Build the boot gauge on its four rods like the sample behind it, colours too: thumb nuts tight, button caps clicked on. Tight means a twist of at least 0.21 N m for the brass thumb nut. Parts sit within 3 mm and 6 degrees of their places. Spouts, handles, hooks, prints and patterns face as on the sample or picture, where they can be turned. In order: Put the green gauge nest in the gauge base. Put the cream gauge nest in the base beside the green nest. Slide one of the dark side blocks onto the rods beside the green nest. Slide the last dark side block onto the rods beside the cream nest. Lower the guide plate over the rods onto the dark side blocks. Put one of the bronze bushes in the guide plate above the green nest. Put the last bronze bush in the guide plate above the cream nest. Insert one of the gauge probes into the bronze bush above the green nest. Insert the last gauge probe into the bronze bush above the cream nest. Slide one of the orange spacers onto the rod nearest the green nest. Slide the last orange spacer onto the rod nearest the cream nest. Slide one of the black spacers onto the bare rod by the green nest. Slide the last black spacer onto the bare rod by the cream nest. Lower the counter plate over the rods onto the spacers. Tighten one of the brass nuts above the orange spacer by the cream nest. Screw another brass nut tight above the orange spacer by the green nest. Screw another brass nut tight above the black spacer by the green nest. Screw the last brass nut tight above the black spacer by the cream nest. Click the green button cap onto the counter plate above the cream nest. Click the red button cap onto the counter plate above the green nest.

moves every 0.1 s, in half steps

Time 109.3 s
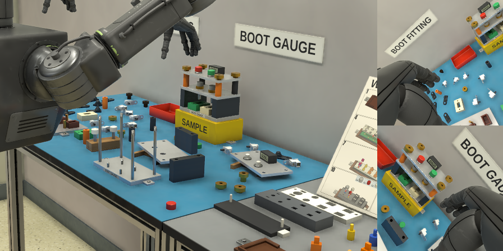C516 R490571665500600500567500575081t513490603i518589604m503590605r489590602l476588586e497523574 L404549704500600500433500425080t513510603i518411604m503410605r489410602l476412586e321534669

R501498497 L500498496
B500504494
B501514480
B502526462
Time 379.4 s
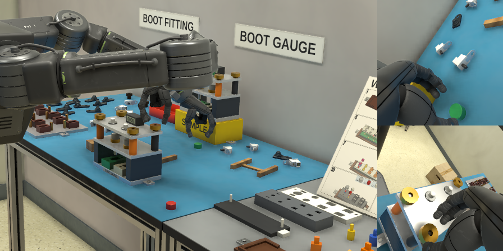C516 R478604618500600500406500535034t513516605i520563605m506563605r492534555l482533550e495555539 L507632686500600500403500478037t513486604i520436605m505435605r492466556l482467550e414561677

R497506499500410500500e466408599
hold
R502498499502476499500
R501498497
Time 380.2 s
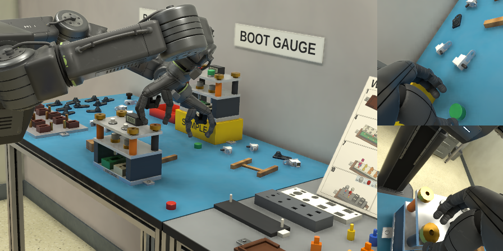C516 R478605618500600500400500496034t513516605i520563605m506563605r492534555l482533550e490543551 L507632686500600500403500478037t513486604i520436605m505435605r492466556l482467550e414561677

R497518499t500505500i500495500m500495500e501506509
R499518498i500495500
R499512498t500505500i500495500m500495500
Rt500499500i500495500m500495500
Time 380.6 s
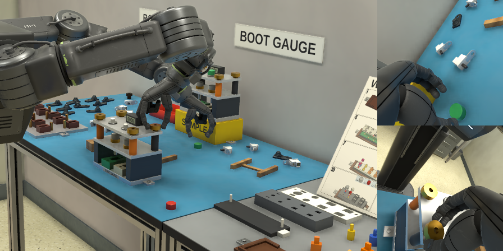C516 R479608618500600500400500496025t513520605i520558606m506558605r492534555l482533550e491544552 L507632686500600500403500478037t513486604i520436605m505435605r492466556l482467550e414561677

R497502499i500499500m500495500
Rt500506498i500497499m500499499
Rt501518495i499492497m499494497r500500498l501500499
R499500498500506500500t502523493i499489497m499491496l501500498
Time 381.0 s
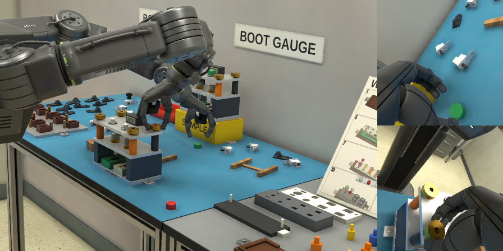C516 R478608618500600500400500496022t513521604i520556605m505556605r492534555l482533549e491544552 L507632686500600500403500478037t513486604i520436605m505435605r492466556l482467550e414561677

R499498498500532500500r500500497
R497498499500560500500i498489497l500500498
R497500499500584500500r500500498l500500498e514512429
R497500499500594500500r500500498e515522419
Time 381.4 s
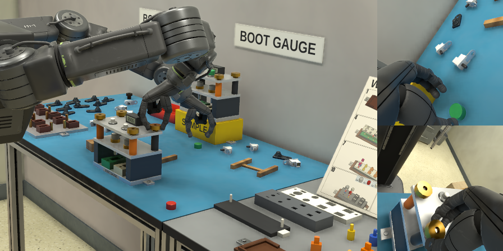C516 R478609618500600500403501522021t512522604i520555605m505555604r492534552l482533547e492544545 L507632686500600500403500478037t513486604i520436605m505435605r492466556l482467550e414561677

R497500499500596500500
R499498498500596500500t503524492i498488496m500491496r500500498l500501498
R497498499500596500500t504527490i498486495m500489495r500500498
R499498498501598502500t504528489i498485495m500488495r500500498e487464450
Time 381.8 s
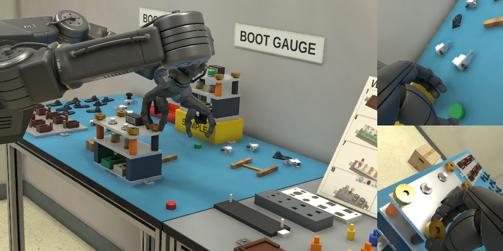C516 R479609618501600499429501570020t512522604i520555605m505555604r492534550l482534545e492543533 L507632685500600500403500478037t513486604i520436605m505435605r492466556l482467550e414561677

R499498498503598501500r500501498l500501498e484458461
R499500498502598499500e480448477
R497500499500596500500e473436497
R497498499501590502500e474440511
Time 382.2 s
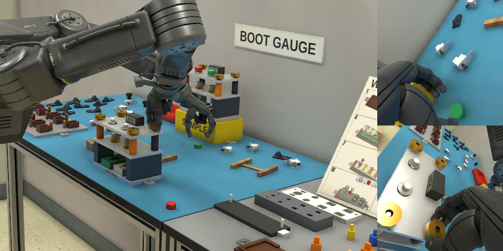C516 R479609618501600499477501597020t512523604i521555605m505555604r492535548l482535543e489535528 L507632686500600500403500478037t513486604i520436605m505435605r492466556l482467550e414561677

R496498500501566502500r499501499
hold
hold
hold
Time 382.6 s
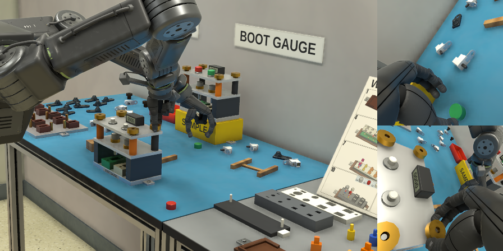C516 R479609618500600499505501600020t512523604i520555605m505555604r491536547l482535543e486529529 L507632685500600500403500478037t513486604i520436605m505435605r492466556l482467550e414561677

hold
hold
R496500498500528500500e510522497
R496500498500558500500e520542498
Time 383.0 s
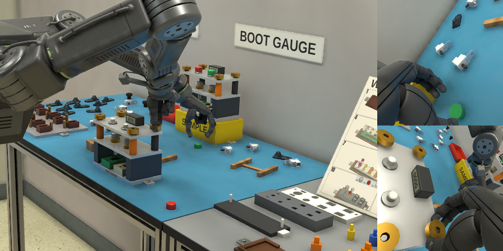C516 R478609618500600499508501600020t511523604i520555605m505555604r491536547l482535543e487530529 L507632685500600500403500478037t513486604i520436605m505435605r492466556l482467550e414561677

R497500499500582500500
R499498498502592499500t507527489i497485494r500501500
R497498499502594499500
R498498501501588497500
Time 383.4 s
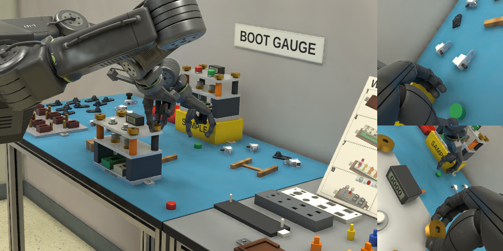C516 R478609618499600499553501585020t512523604i520556605m505556605r491536547l482535543e489534532 L507632686500600500403500478037t513486604i520436605m505435605r492466556l482467550e414561677

R498498501501564497500
hold
R497498499
hold
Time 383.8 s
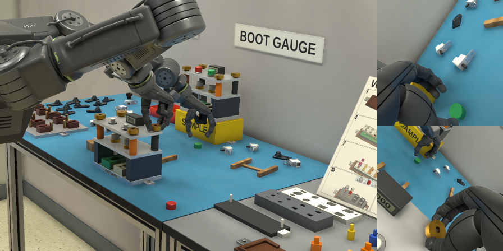C516 R478609618500600500574500567020t513523604i520556605m505555605r491536547l482535543e489534538 L507632685500600500403500478037t513486604i520436605m505435605r492466556l482467550e414561677

hold
hold
R497498499500526500500e495494524
R497498499500552500500e487486549
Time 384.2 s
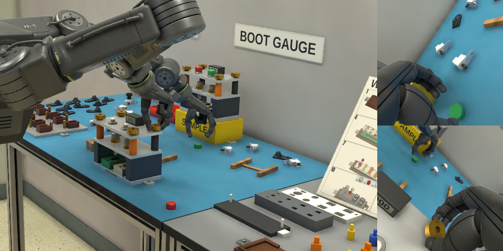C516 R478609618500600500576500565020t513523604i520556605m505555605r491536547l482535543e489534539 L507632685500600500403500478037t513486604i520436605m505435605r492466556l482467550e414561677

R497498499500572500500e470462576
R497498499500580500500e452442588
R497498499500582500500e436428596
R497498499499578498500e427432592
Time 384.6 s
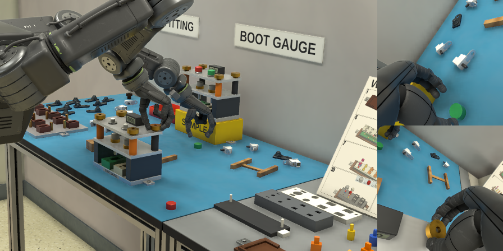C516 R478609618499600500598501522020t510523604i520555605m505556605r491536547l482535543e482525552 L507632686500600500403500478037t513486604i520436605m505435605r492466556l482467550e414561677

R499498498499556498500e444452566
hold
R498498497500512500500
Rt511527489m499486494
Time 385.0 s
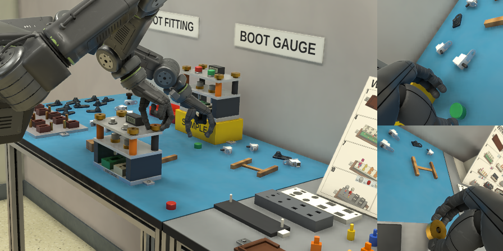C516 R478609618500600500600500504020t508523604i520555605m505557605r491536547l482535543e475519560 L507632686500600500403500478037t513486604i520436605m505435605r492466556l482467550e414561677

R500498496500500500500
R499498498500498500500
R499498498
hold
Rt511527489i497484494
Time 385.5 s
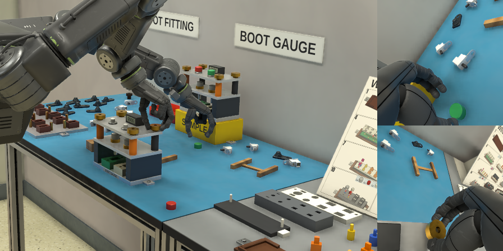C516 R478609618499600500600501505020t509523604i520556605m505556605r491536547l482535543e475519559 L507632686500600500403500478037t513486604i520436605m505435605r492466556l482467550e414561677

R499498498500506500500
R499498498500524500500
R499500498500542500500e487504533
R497500499500556500500t512528489m500487495e472494547
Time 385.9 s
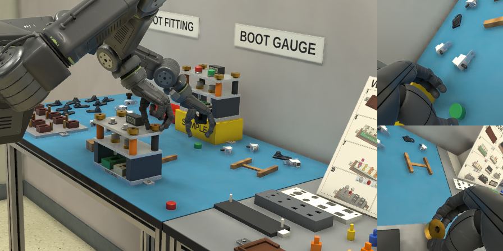C516 R479609618499600500600501491020t510523604i519556605m504554604r491536547l482535543e475520561 L507632685500600500403500478037t513486604i520436605m505435605r492466556l482467550e414561677

R498498501500556500500
R497498502500540500500t512528488i499483494m500490496
hold
hold
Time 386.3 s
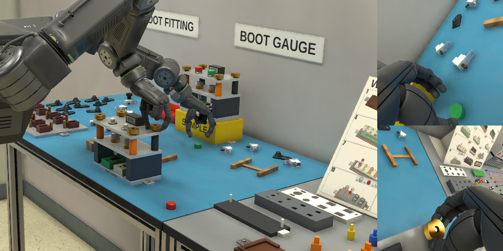C516 R478609617499600500596501471019t509523604i520556605m505554604r491536547l482535543e471519566 L507632685500600500403500478037t513486604i520436605m505435605r492466556l482467550e414561677

Rt514528489m500489496
hold
Rt515529487i497482493m500488495e494498506
R499498503500518500500t515534483i496479491m499485493e479492519
R500498504499540498500t515535482i496478491e467492535
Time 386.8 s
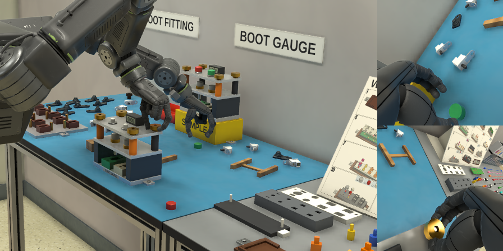C516 R478609617499600500595501469019t509524604i521556605m505554604r491536547l482535543e470518567 L507632685500600500403500478037t513486604i520436605m505435605r492466556l482467550e414561677

R501498506499560498500t516535482e463496547
R501498506501570497500
R503498505502574499500t518535481e482516541
R503498505502574499500e479514540
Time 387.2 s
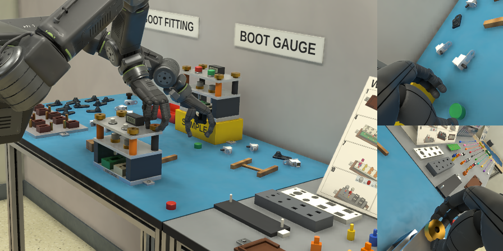C516 R479609618500600500575500434018t505524603i521554605m505554604r491536547l482535543e465518574 L507632685500600500403500478037t513486604i520436605m505435605r492466556l482467550e414561677

R503498505500560500500
Rt512534484i496483494e485506523
hold
R507498508502506499500
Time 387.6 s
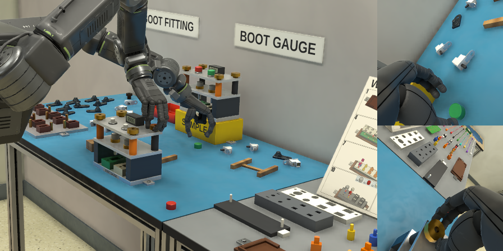C516 R478609617500600499560499420013t500528601i519555605m504553604r491536547l482535543e463519578 L507632685500600500403500478037t513486604i520436605m505435605r492466556l482467550e414561677

Rt516529486i498482493
hold
Rt512519494i498488496m500491496 L498504501
R502496503t503505499i498497499m500498499 L501514502
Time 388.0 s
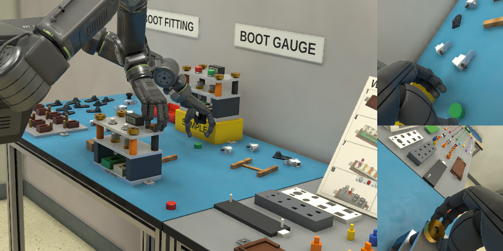C516 R478609618501600499560499420013t500528601i520555605m504553604r491536547l482535543e462519578 L507632685500600500403500478037t513486604i520436605m505435605r492466556l482467550e414561677

R501496502t500499500i499501500m500501500 L501526502
R498498501t501499500i499502500m500501500 L500534500
Rt501498500i499502500m500501500 L497534499t500497500i500503500m500503500
Rt502498500i499502500m500501500 L496528498t500496500i500504500m500504500
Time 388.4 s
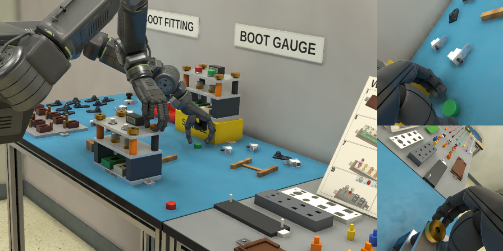C516 R479608618501600500560499420019t498526601i519558605m504556604r491536547l482535543e462519578 L507638686500600500403499478035t513485604i520437605m505437605r492466556l482467550e415564677

Rt505491501i500507500m501506500r500500501l500500501 L497518499t500496500i500504500m500504500
R499498498t510486502i501510500m501511500r500498505l501498502 L499508498t500496500i500504500m500504500
R499492498t511489503i501507500m502511500r500499503l500498504 Lt500496500i500504500m500504500
R498474497500498500500t508495502i501501500m501504501r500498505l500499502e489484493 Li500504500m500504500
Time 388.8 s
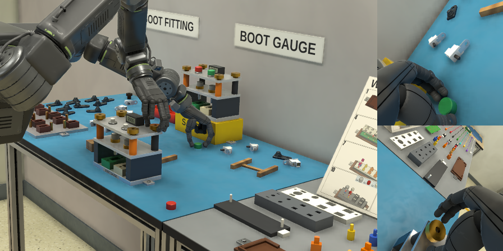C516 R479608618500600500560500420041t509513604i520566605m505567605r492535551l482533546e462518578 L507640686500600500403500478025t513480604i520442605m505442605r492466556l482467550e415566676

R500458493500488500500m501499501r500499504l500500502 Lt500497500i500504500m500504500
R503454485500464500500t502501500r500499504l500501503e500468461 Lt500496500i500504500m500504500
R504464475500438500500r500500502 Li500504500m500504500
R507478468500420500500r500500501l500500501 Lt500496500i500505500m500504500
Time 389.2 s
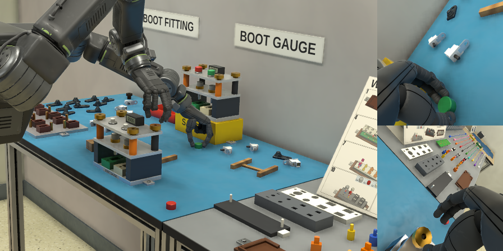C516 R479601616500600500576500435039t512514604i520565605m506565606r492534555l482534549e462513572 L507640686500600500403500478019t513478605i520446605m505446605r492466556l482467550e415566676

R507490465500412500500l500500501 Lt500501500i500499500m500505500
R506498464500410500500 L498496497t500497500i500501500m500501500
R506504464498410501500e544496409 L496490498t501489497i499505498m500503498r500500499l501500499
R507508461500410500500l501499501e552506402 L496478498t501482495i499508498m500505497r500500497l501500498
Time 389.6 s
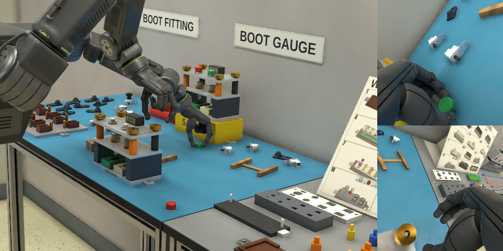C516 R481601610500600500598500481038t512514604i520565605m506565606r492534555l482534549e465509559 L507639686500600500403500478016t513477605i520447605m505448605r492466555l482467549e415566676

R507510461500410500500e567526389 L493462492t501484495
R508514458500410500500e578550373 L485440479500502500500i499508498m499506498l501500498e481460516
R508516458500410500500e587580356 L471424459r500500498l501500498e469440523
R510518457500410500500e582604343 L454412434500504500500i498509497m500507497r500500498e456424528
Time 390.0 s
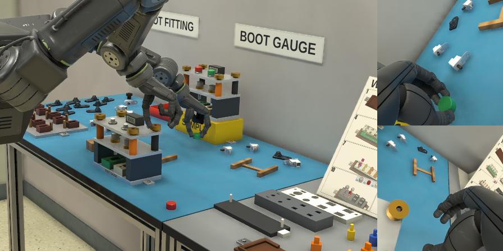C516 R482604604500600499595501533038t512514604i520565605m506565606r492534555l482533550e477515539 L505630682500600500402500478015t513475604i521447606m505448605r492466552l483467547e413559679

R509518455502410499500e566620336 L441408416500504500500t502484495i498511497m500508497r500500498l500500498e448426530
R509522453502410499500e543632333 L432408403500506500500t502482494i498512496m500509496r500500498l500500498
R512526449502410499500e519636338 L426412398500506500500t502480493r500500498
R513532444500410500500e495632350 L424418394500508500500r500500498l500499498
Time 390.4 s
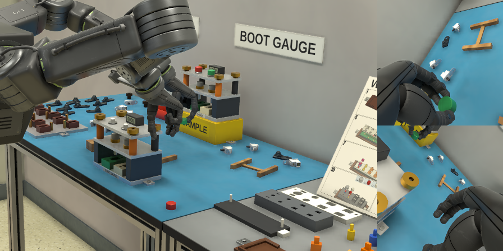C516 R484608596500600500566501575038t512514604i520565605m506565606r492534555l482533550e486536512 L494615667501600501402501481015t513475604i521447606m505448605r492466550l483467545e404546683

R516540437502412499500e475630359 L422424391r500499498
R522554422502420499500e457622372 L421430389498508501500
R523570410502432499500e444612385 L420434387499508503500
R525586404501456497500e439590404 L419438385499508503500
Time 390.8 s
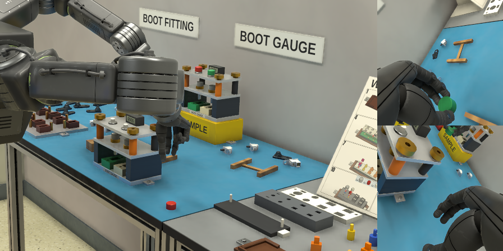C516 R487617583499600500527500596038t512514604i520565605m506565606r492534555l482533550e480556489 L481603649501600501401501485015t512475604i521447606m505448605r492465548l482466543e397535683

R522594411e446568428 L416446385499508503500t503480493r499499499l500499500
R515586435e461542458 L415456383498508501500
R507566461 L415470383498508501500
R502538483 L420496392
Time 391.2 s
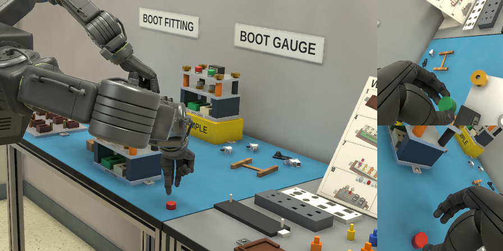C516 R490631573500600501522499598038t512514604i520565605m506565606r492534555l482533550e472566480 L468597629501600501401501489015t513475604i521447606m505448605r491464548l482465543e395528680

L432522408499504503500
R499504498 L454540437
L473542465
R498500501 L487530487498502501500
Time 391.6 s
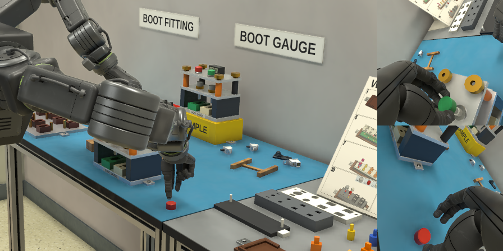C516 R490632572500600500522500598038t512514604i520565605m506565606r492534555l482533550e472566480 L461602619500600501400500490015t513475604i521447606m505448605r491464548l482465543e400527676

L494516497
hold
hold
hold
L497498502493500500500
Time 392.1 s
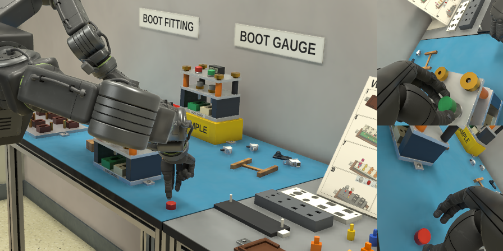C516 R490632572500600500522500598038t512514604i520565605m506565606r492534555l482533550e472566480 L461604619500600500400500491015t513475604i521447606m505448605r491464548l482465543e401529676

L496498505488500500500e488506514
L494500506488500500500
hold
L496504500
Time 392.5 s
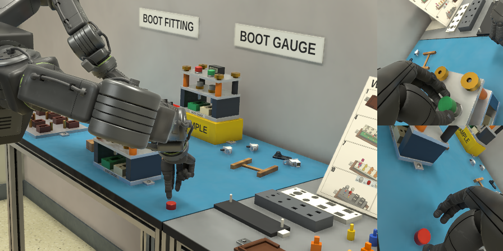C516 R490632572500600500522500598038t512514604i520565605m506565606r492534555l482533550e472566480 L460604619500600495400499491015t513475604i521447606m505448605r491464548l482465543e399529679

L497506499
L497508499
L498506501
L498506501
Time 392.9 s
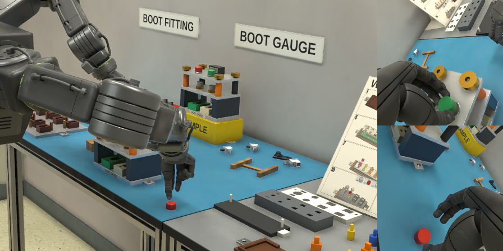C516 R490632572500600500522500598038t512514604i520565605m506565606r492534555l482533550e472566480 L460605619500600494400499491015t513475604i521447606m505448605r491464548l482465543e400530679

L498506501
hold
Lt504480493i497512495l500499499
hold
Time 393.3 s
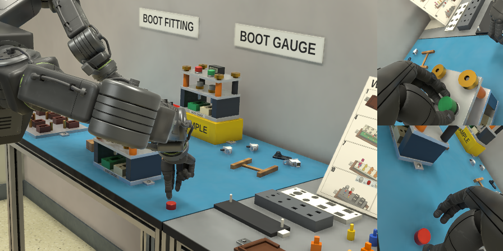C516 R490632572500600500522500598038t512514604i520565605m506565606r492534555l482533550e472566480 L460606619500600494400499491015t513475604i520447605m505448605r491464547l482465543e400531679

hold
Lt501489497i499506498m500504498
Lt499500500i501500500m500499500l500501501
Lt499501500i501499500
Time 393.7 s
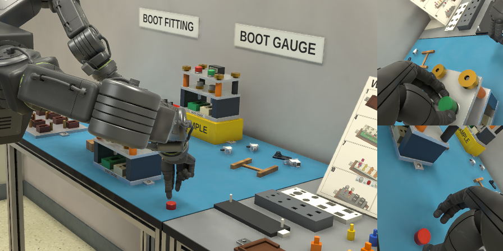C516 R490632572500600500522500598038t512514604i520565605m506565606r492534555l482533550e472566480 L460606619500600494400499491016t514476605i520446605m505448605r491464547l482465543e400531679

Lt499501500i500499500m500498500
Lt500501500i500498500m500498500
Lt500502500i500497500m500497500
Lt500505500i500495500m500494500r500501503l501501502
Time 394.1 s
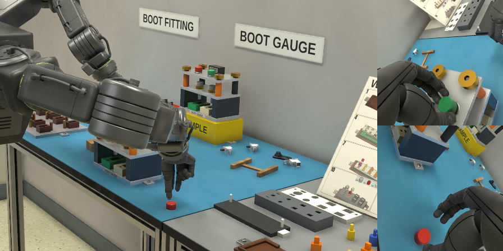C516 R490632572500600500522500598038t512514604i520565605m506565606r492534555l482533550e472566480 L460606619500600494400499491021t513478605i520444605m505445605r491464547l481465543e400531679

Lt500503500m500495500l501501503
Li500498500
Lr501502503l500501504
Lr501502503
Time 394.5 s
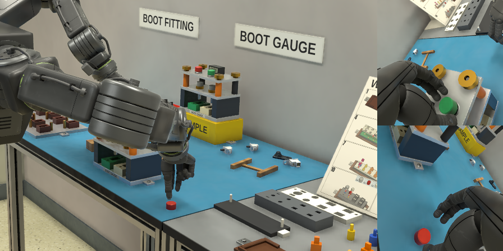C516 R490632572500600500522500598038t512514604i520565605m506565606r492534555l482533550e472566480 L460606619500600494400499491028t513481605i520440605m505440605r491466551l482467547e400531679

Ll500500503
Lr500500502
Lr499499503
hold
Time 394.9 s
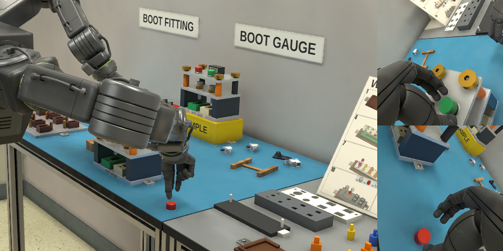C516 R490632572500600500522500598038t512514604i520565605m506565606r492534555l482533550e472566480 L460606619500600494400499491028t513481605i520440605m505440605r492467555l482467549e400531679

hold
L497492499
L496482498
L496476498t500494500i500506500m500504500
L496482498
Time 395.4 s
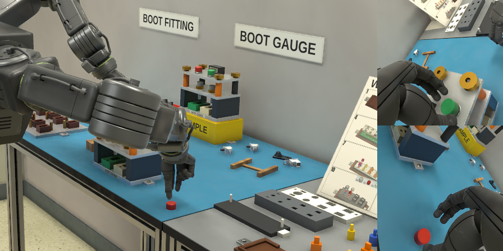C516 R490632572500600500522500598038t512514604i520565605m506565606r492534555l482533550e472566480 L460604619500600494400499491026t513480605i520442606m505441605r491466556l482467550e399530679

L497490499i500506500m500504500
Lt500495500i500506500m500504500
Lt499495500i500506500m500504500
Lt499495500m500504500
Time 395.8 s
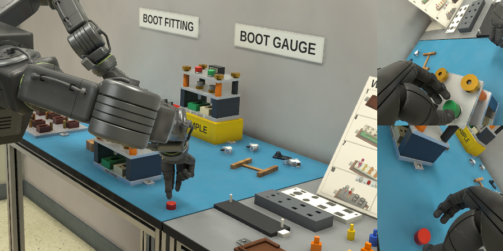C516 R490632572500600500522500598038t512514604i520565605m506565606r492534555l482533550e472566480 L460603619500600494400499491013t513473605i520450606m505447605r491466556l482467550e399529678

Lt500496500m500504501
Lt500497500m500504500
Lt501494498i499504499m500502499r500500499
L498504501t500499500i500501500m500502500r501500500
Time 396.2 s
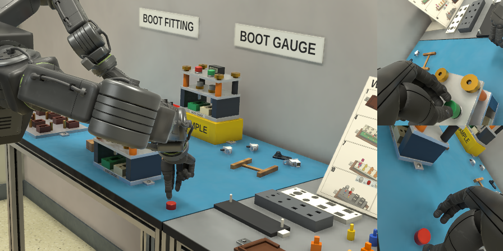C516 R490632572500600500522500598038t512514604i520565605m506565606r492534555l482533550e472566480 L460603619500600494400499491005t513469605i520452605m505451605r491466556l482467550e399529678

L498506501
L497510499
L497510499i500499500
L496512500r499500500
